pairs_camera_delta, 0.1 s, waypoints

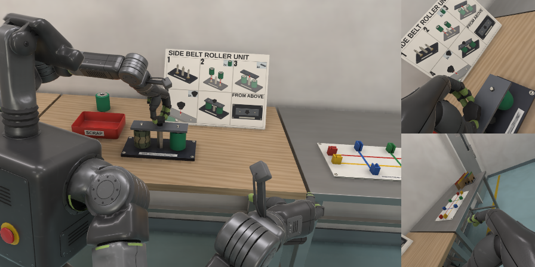R 162 132 672, -4 -8 100, 100 5 5, 96, tips 15 -12 123, 23 106 124, 6 106 125, -10 40 66, -21 39 60. L -137 -53 1126, -4 87 49, -47 42 -78, 29, tips 13 -24 124, 24 -68 125, 6 -67 125, -10 -41 57, -21 -41 52. Base. Camera 643, 5 -87 -49

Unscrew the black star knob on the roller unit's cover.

R: position x=+0 y=+0 z=+0 rotation rx=+0.0 ry=+0.0 rz=-0.1 thumb thumb_x=+0 thumb_y=+0 thumb_z=+0 index index_x=-1 index_y=+0 index_z=+0 middle middle_x=+0 middle_y=+0 middle_z=+0 ring ring_x=+0 ring_y=+0 ring_z=+0 little little_x=+0 little_y=+0 little_z=+0 | L: position x=+2 y=+0 z=+0 rotation rx=+1.7 ry=-27.8 rz=-15.7 grip=-15 thumb thumb_x=+5 thumb_y=-12 thumb_z=-3 index index_x=-1 index_y=+4 index_z=-1 middle middle_x=+0 middle_y=+2 middle_z=-1 ring ring_x=+0 ring_y=-1 ring_z=-2 little little_x=+0 little_y=+0 little_z=+0
